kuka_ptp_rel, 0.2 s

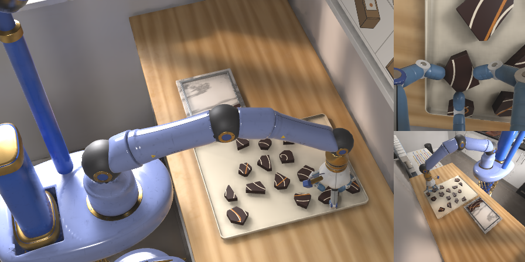R joints 12 67 0 52 0 60 -80, 672 -127 858, 0 0 -100, 37 93 0, 43, tips 0 -30 133, 26 14 132, -25 14 132. Torso joints 578. Base. Camera 118 -1040 2428, 12 63 -77, 96 -28 -8

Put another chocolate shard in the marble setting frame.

PTP_REL {A1 -0.01, A2 -0.63, A3 0.01, A4 0.64, A5 -0.01, A6 -0.02, A7 0.01}
GRIP(28.0)
SET_thumb({thumb_x 0.0, thumb_y 2.1, thumb_z -2.4})
SET_index({index_x -3.3, index_y -0.9, index_z -1.0})
SET_middle({middle_x 3.3, middle_y -0.9, middle_z -1.3})
